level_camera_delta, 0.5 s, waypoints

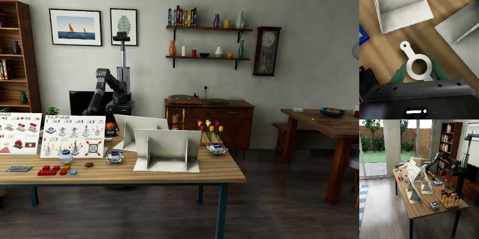R -619 694 1857, 48 85 -24, -45 0 -89, 67. Base. Camera 732, 1 27 96, 100 -3 0

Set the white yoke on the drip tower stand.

R527392507500500500490 B500500500
